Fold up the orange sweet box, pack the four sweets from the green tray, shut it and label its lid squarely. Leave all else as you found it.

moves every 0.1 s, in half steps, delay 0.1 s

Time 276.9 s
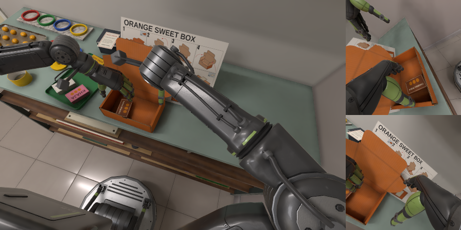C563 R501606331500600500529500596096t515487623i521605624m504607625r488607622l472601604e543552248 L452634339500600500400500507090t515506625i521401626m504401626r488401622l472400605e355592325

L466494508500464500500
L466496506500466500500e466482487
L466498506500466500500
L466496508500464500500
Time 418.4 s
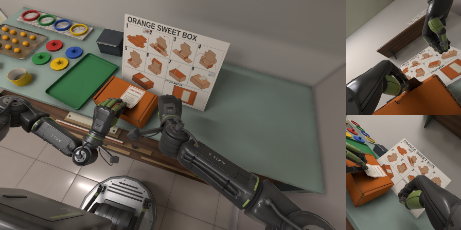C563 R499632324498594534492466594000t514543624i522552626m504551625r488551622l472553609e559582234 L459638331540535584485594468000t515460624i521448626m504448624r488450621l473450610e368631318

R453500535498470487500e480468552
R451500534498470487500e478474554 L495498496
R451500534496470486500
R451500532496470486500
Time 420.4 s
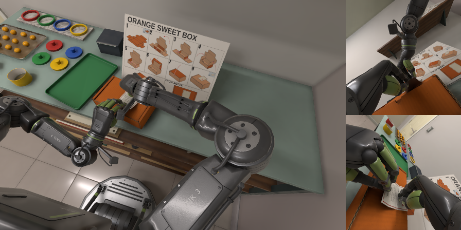C563 R467641347506595529425485565000t514543624i522551626m504551625r488551622l472553609e535568272 L459638331540535584485594468000t515461624i521448626m504448624r488450621l473450610e368631318

Rt502517493i499491496m500495498 Lt500496499i500502499
Rt504530484i498483492m500491496 Lt500499500i500501500m500501500
Rt506537478i497479489m501490495 L499496497t500501500i500499500m500499500r500499500l500499500
R501510496m501490494 Lt500503500i500497500m500496500r500496500l500496500
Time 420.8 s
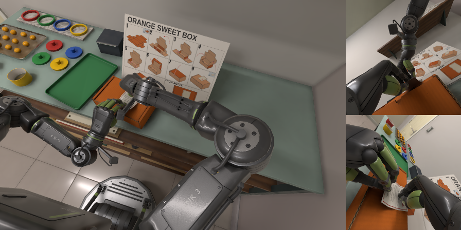C563 R467642347506596529425485565000t512547622i519551626m504551625r488551622l472553609e535568272 L459638331540535584485594468000t515461624i521448626m504448624r488450621l473450610e368631318

Rt508533480i500478489 Lt500505500i500494500m500494500r500494500l500495500
Rt507533480 Lt500509500i500489500m500492501r500489501l499488500
Rt507531481 Lt500509500i500492500m500494501l500491500
Rt507529483i498479490m501489494 Lt501508500i500495500m500496501
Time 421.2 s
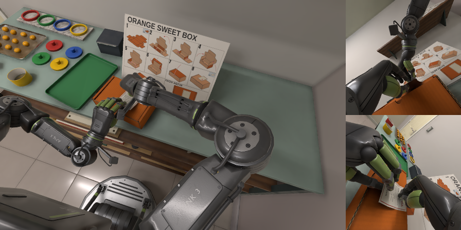C563 R468642348506595529425485565000t513550622i522551626m504552625r488551622l472553609e535568272 L459638331540535584485594468013t515468624i521440625m504441625r488441621l472442610e368631318

Rt505524486i498483492m500491495 Lm500498500r500497500l500495500
Rt504517490i499487494m499493496
Rt503510494i501491496m499495498
Rt502503497i501495498m500498499
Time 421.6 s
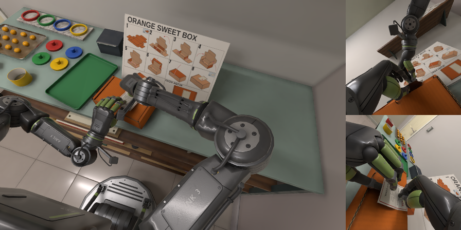C563 R468642348507595530425485565000t513550621i523551625m503552625r488551622l472553609e535568272 L459637331541535584485594468018t515471624i521437626m504438625r488437622l472435610e368631318

R499510491t501495501i499501501m501500501
Rt500496501
L499500497t500502500
R497512495t501499500i501502501 L499498497
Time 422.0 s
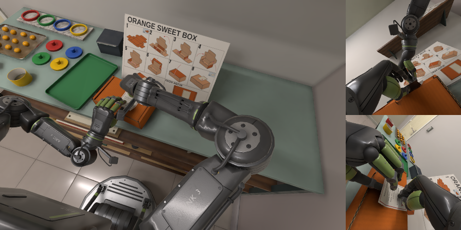C563 R468642347507595529425485565000t512545622i522549625m503552626r488551622l472553609e535568272 L459637331540535584485594468019t515471624i521437626m504438625r488437622l472435610e368631318

Lt500502501
hold
R498510493t501500500 Lt500501501
Rm500499499
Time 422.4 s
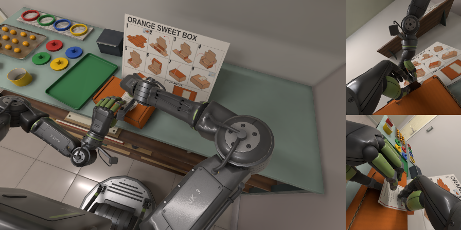C563 R468642347507595529425485565000t512544622i522548625m503552626r488551622l472553609e536568272 L459637331540535584485594468020t515472625i521437626m504438625r488437622l472435610e368631318

hold
hold
Lt500499500
hold
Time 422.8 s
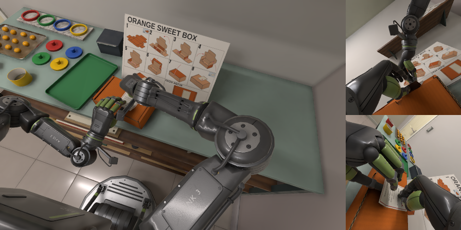C563 R467642347506595529425485565000t512544622i523549625m503552626r488551622l472553609e536568272 L458637330540535584485594468019t515472625i521437626m504438625r488437622l472435610e368631318

L502500501
hold
Rt500499500i501503501
hold
hold
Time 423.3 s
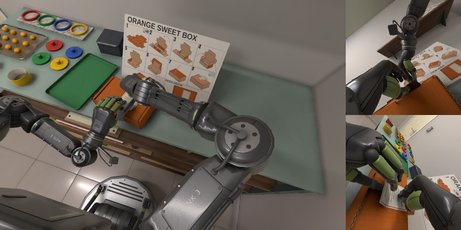C563 R467642347506595529425485565000t512544622i523549625m503552626r488551622l472553609e536568272 L459637331540535584485594468018t515470625i521437626m504438625r488437622l472435610e369631318

L497498495
L495498490t500499500
R499512496 L493498489
L493498489e492512491
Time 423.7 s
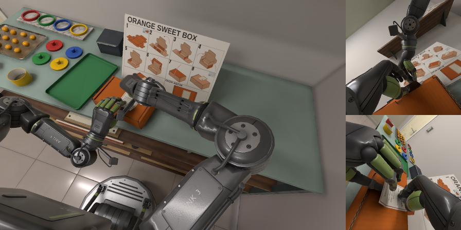C563 R467642347506595529425485565000t512544621i523549625m503552626r488551622l472553609e536568272 L458637330540535584485594468018t515471625i521437626m504438625r488437622l472435610e368631317

L491498484t500499500e490518486
L488496479e488520485
Rm500499500 L487496475e487526481
L486496472e484530478
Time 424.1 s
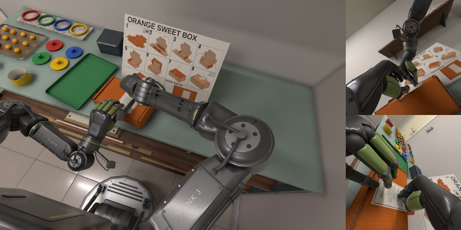C563 R467642347506595529425485565000t512544621i523549625m503552626r488551622l472553609e536568272 L457637327540535584485594468017t515469625i521437626m504438625r488437622l472435610e366634315

L491496482e491520484
Rt501500500m501499499
hold
hold
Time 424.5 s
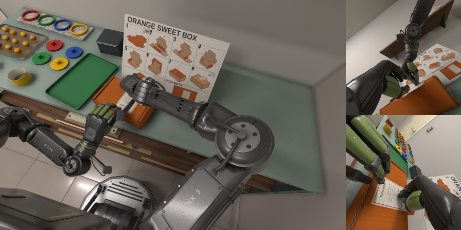C563 R467642347506595529425485565000t512544621i523549625m504551626r488551622l472553609e536568272 L455637323540535584485594468017t515469625i521437626m504438625r488437622l472435610e364639312

L475486530489506503500t500505500i500495500m500494500r500495500l500495500
L452472562473510506500t500517500i500483500m500485500r500483500l500486500
L440466573468512508500t500523500i500477500m500479501r500483501l498478500e393412517
L441466569468512508500m500483500r500487500l500483500e395406505
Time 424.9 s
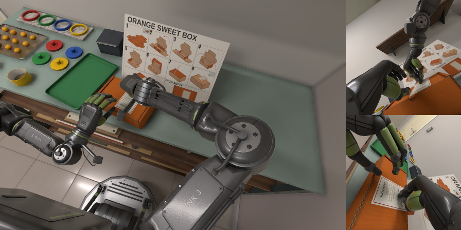C563 R467642347506595529425485565000t513544621i523549625m504552625r488551622l472553609e536568272 L449634331543547577480588457037t515479625i521427626m504428625r488426622l472425610e355632314

L446466568466512508500m500490500r500490500l501491499e399402492
Ri501503501 L451472564466512508500l502497499e414410480
L464482551468508508500m500498500e441430482
L477492537466506508500e468446489
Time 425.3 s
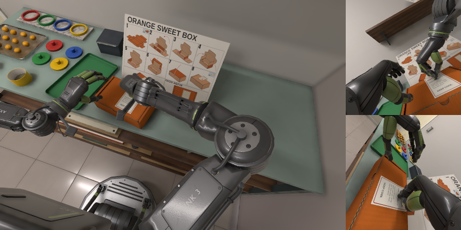C563 R467642347506595529425485565000t513544621i523548625m504551625r488551622l472553609e536568272 L437628346546567559470574439064t515493625i521414626m504414625r488413622l473414610e333612312

L489500526466506508500e482454496
L496504520466504508500
L501508517465504509500
L501510515465504509500
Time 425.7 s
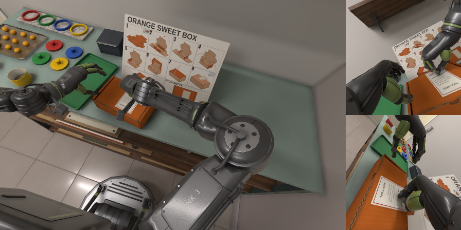C563 R467642347506595529425485565000t513544621i523548625m504551625r488551622l472553609e536568272 L435629350543582537464554424065t515493625i521414626m504413625r488413622l474413610e329601311

L504512512466504508500
L505514510466504508500
Rt500500499 L505514510465502509500
L507514511465502509500
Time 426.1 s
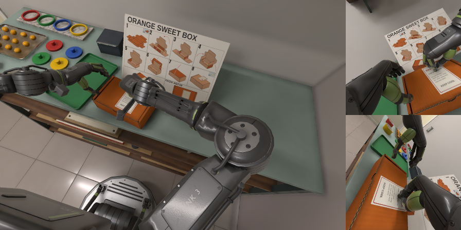C563 R467642347506595529425485565000t513544621i523548625m504551625r488551622l472553609e536568272 L436633353538591513459530414065t515493625i521414626m504413625r488413622l474413610e331595313

Re499506504 L507518511468504508500e522478516
L506522508470504507500e521486513
Rm500499500 L503526503480502504500e515500511
Rt500500501 L500528500e506508506
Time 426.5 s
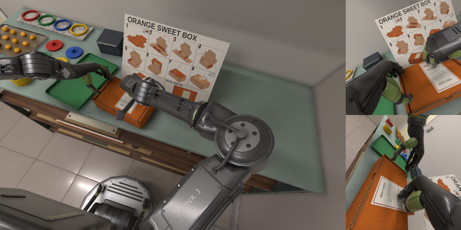C563 R467642347506595529425485565000t512543621i523548625m504551625r488551622l472553609e536568272 L437637354533594491455507411065t515493625i521414626m504413625r488413622l474413610e335591316

L499530497e504512501
Rt500501500 L501526498500500500500
L501522498
Lr499499500
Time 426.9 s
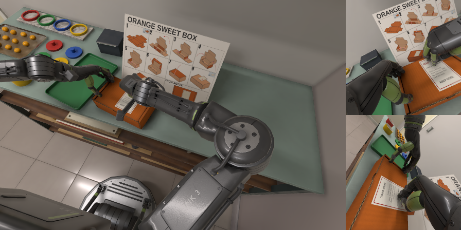C563 R467642347507595529425485565000t512543621i523549625m504551626r488551622l472553609e536568272 L437641355534594490455507411064t515493625i521414626m504414625r489414621l474413610e336593317

L501522496r498499500
hold
R500512494
R490512473 Lr498499501l499498499
R478512453
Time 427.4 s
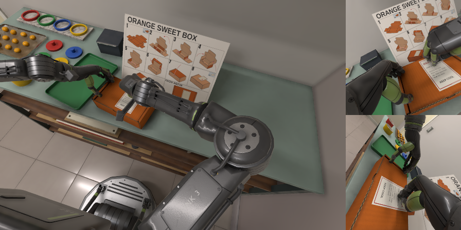C563 R467642347507595529425485565000t512543621i523549625m504551626r488551622l472553609e536569272 L437641355533594490455507411065t515493625i521414626m504414625r488414621l474413610e336592317

R475512441498502499500t500501500 L499522496r498498501
R475512441i500501500 Lt499499500
R480510453 Lm500499501l499497499
R485510470 Lr499498501
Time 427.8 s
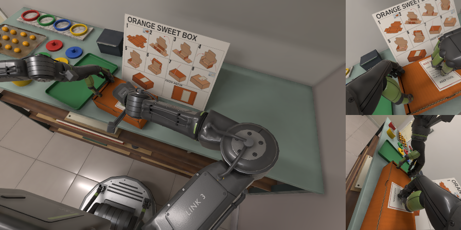C563 R462642336507595530426485565000t513544621i523550626m504551626r488551622l472553609e539572270 L437641355533594490455507411065t515493625i521414626m504414625r488414621l474415610e336593317

R487510483 Lm500498501
R486510491 Lr499497501l499497499
R478510501e481498519
R472508509
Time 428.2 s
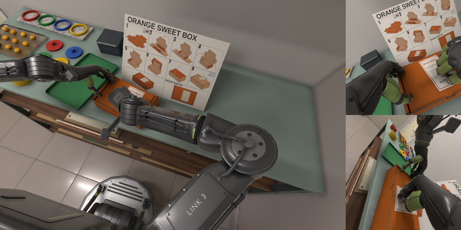C563 R459642332507595530426485566000t512543621i522549625m504551626r488551622l472553609e539574271 L437641355533594491455507411065t515493624i521414626m504414625r488413622l473415610e336593317

R477508513t500501500
R489506513r500496500l500497500 Ll499497499
R499506521r500500499l500498500
R511506531r500501500l501500500
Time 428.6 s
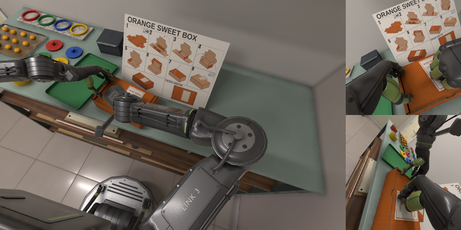C563 R455642334507595529426486565000t511542622i522546624m504551626r488550622l472553610e535573274 L437641355533594491456507411064t515493624i521414626m504413625r488413622l473416611e336593317

R523506546r500502500 Lt498500499
R530506554 Lr498498500l500497499
R533506559
R534506558
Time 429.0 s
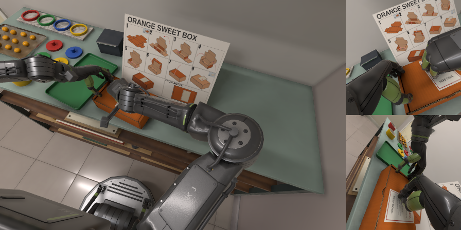C563 R458642343507596529426485565000t512543622i522548625m504552626r488551622l473552610e533571275 L437641354534594491456507411064t515492624i521414626m504412625r488413622l474416611e336593317

R530506550e484488509 L501520498495500503500m499500501l499497499
R527506540e484490509 Lt498500501
R523506527e492496504 Lm499500501r500500501
R520508511t500501500 Lt498500501r501500500
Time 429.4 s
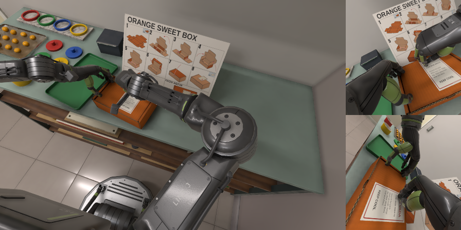C563 R463642353506596529426485565000t512543622i523548625m504552626r488551622l473552610e530568277 L437641355534594491456507411064t515493624i521414626m504413625r486412622l474417611e336593317

R528508499
R540508488m500498499 Lt497501500
R549508480i499498500 Lm499501501r501501500
R552510475
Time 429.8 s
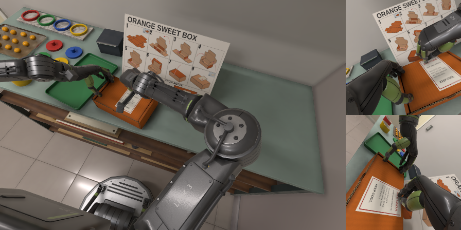C563 R468641353506595529426485565000t512543622i523553626m504552626r488551622l473552610e533568275 L437641355534594490456506411065t516493625i521414626m504413625r487412622l474417611e336593317

R540510480i498493498l500499500
R522510484l500501500 Lt496500500
R508510482l500501500 Lr500501500
R500510475t499501500i498493498e507498492 Lt496500500
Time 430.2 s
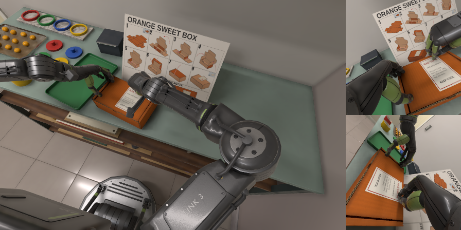C563 R475641350506595529426485565000t512543622i523555627m504552626r488551622l473552610e538568269 L437641355533594490456507410065t516493624i521414626m504413625r488412622l474417611e336593317

R488510460e509502491
R478510446
R473510441t499502499 L500522494t496499500
R474510439 Lm500499501
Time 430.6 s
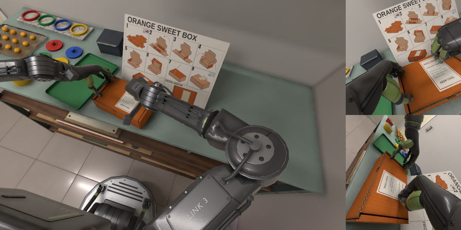C563 R472642342507595529426485565000t512543622i521550626m504552626r488551622l473553610e540569267 L437641355533594490456506410065t515494625i521414626m504414625r487413622l474417611e336593317

R472510440
R474510445
R485508463 Lt495499499
R495508484i500498499
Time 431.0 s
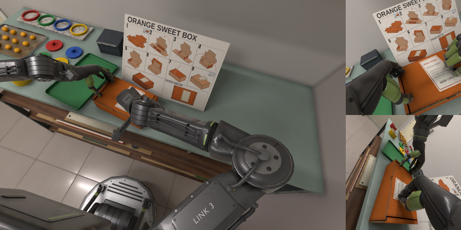C563 R466642330507595530426485565000t511543622i521550626m504552626r488551622l473553610e544573265 L437641355533594490456506410065t515493625i521414626m504414625r487413622l474417611e336593317

hold
hold
R506472494497506501500t500502500m500499499e499470489 L496484494499504504500
R513438487497512503500t499494501i500505501m500506500r499507501l498507501e503450473 L487452494500508506500t495498500
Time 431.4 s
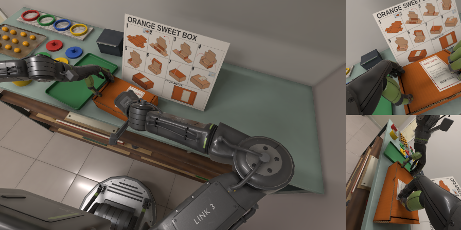C563 R466642329507595530426485565000t511543622i521550625m504552626r488551622l473553610e544574264 L437641355534594491456507410065t515494624i521414626m504413625r487413621l474417611e336593317

R523436482498520506500t499479502i501517502m500515501r499518501l498518501 L473438493508514507500t501500501
R532464473495530509500t499470501i501526500m499524501r500527500l498525500 L456452487515520511500t504500501
R539478473494534511500t501475500i500523499m500522499r501519499l500518500 L451464490519524513500
R540484475495534509500t502487500i499515499r501510499l501511499 L449472494516526514500t502500500m500501499
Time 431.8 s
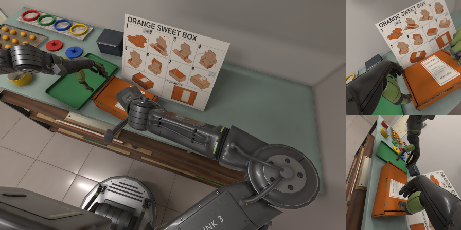C563 R471632325507596526438484576025t511526624i522565627m503566627r487568623l470570611e547567257 L431632354527596493447508416065t513493624i521414626m504413626r488413622l474417611e331587314

R539486479495534509500i499507499m501506499r500506499l502506499 L449476494516526514500
R537488478497534509500t502499500r500504500 L449474494518526515500
R537486477497534509500 L448476491518524515500
R538486475494534511500t501500500 L452478492515522511500
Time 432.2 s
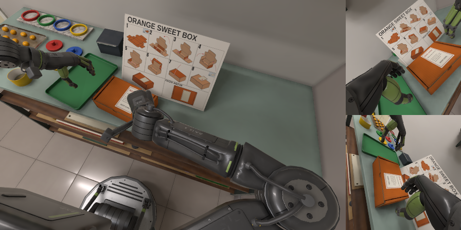C563 R479629320505598521461483591052t513513624i521580625m504580625r488580621l472582610e551569250 L419626353516599502431513429064t515493624i521414626m504414625r488413622l474417611e323586307

R538486475494534511500e513498466 L470486494508514507500
R540486475495532509500t501500500e511496466 L491494497503506503500
R540486475495534509500e511500468
R537488478497532509500t501501501e509502472 L503498499
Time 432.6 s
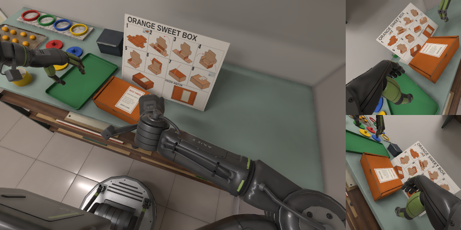C563 R488626315502599516487484598053t514512624i521580625m504580625r488581622l472583609e554569242 L412623352511599508422514438064t515493624i521414626m504414625r488413622l474417611e319586303

R522492486498518506500
hold
Rt501500500
hold
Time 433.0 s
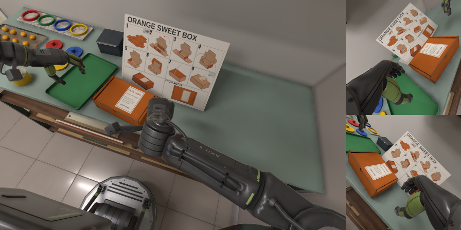C563 R493624312500599514503486599052t514513625i521581625m504580625r488581622l472583609e556570238 L412623353511599508422513438064t515493624i521414626m504414625r488413622l474417611e319585303

R501498498500500500500 L504500499498498499500
L527510501492488493500
L550522502485478489500
L561530501482474485500e540500537
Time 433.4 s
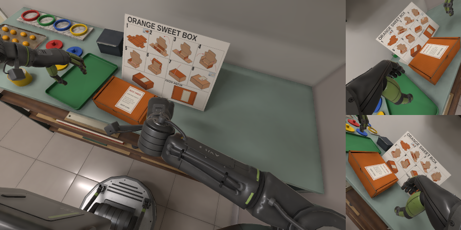C563 R493624312500599514502486599052t515513625i521581625m504580625r488581622l472583609e556570238 L415624353513599506425513435064t515493624i521414626m504414625r488413622l474417611e321586304

L563530502482472485500
L561528501482472485500
L559528501482474485500
L551526500484476486500
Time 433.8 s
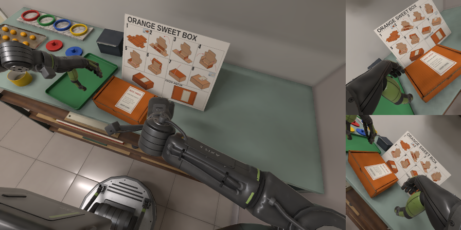C563 R493624312500599514502486599052t515513625i521581625m504580625r488581622l472583609e556570238 L429631353523597495441510420064t515493624i521414626m504414625r488413622l474417611e330587313

L542526499487480489500
L527526501492488493500
L515528501497494495500
L505528497499496497500
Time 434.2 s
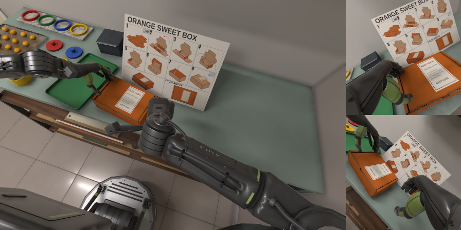C563 R493624312500599514502486599052t515513625i521581625m504580625r488581622l472583609e556570238 L439637353531594489454505411064t515493624i521414626m504414625r488413622l474417611e337590318

L499526497
L497520497
Lr499499501
Lr498499501
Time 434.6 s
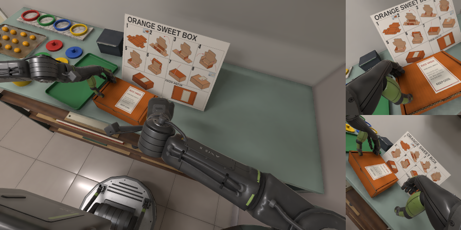C563 R493624312500599514502486599052t515513625i521581625m504580625r488581622l472583609e556570238 L439641354533594491456507411064t515493624i521414626m504414625r489413621l474417611e338593318

hold
L497518495r497498502
L496518488493498502500
L494516481493492502500r497498502
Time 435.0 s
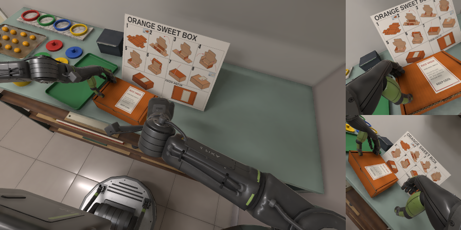C563 R493624312500599514502486599052t515513625i521581625m504580625r488581622l472583609e556570238 L440641354533594492456508411064t515493624i521414626m504414625r489414620l474417611e338593318

L495518477493490502500e500502500
L494518475493490502500r497504501
L494516475493490502500r497508502
L492516474493490502500r497513502
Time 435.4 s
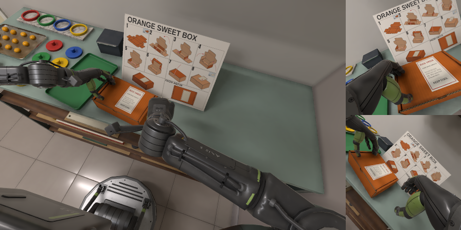C563 R493624312500599514502486599052t515513625i521581625m504580625r488581622l472583609e556570238 L439641350534594494462508408064t515493624i521414626m504414625r488402621l474417611e337593318

L492516472491490501500r498516502
L492514472491490501500r498519501
L492516480491492501500r498521501
L494516487r498522500
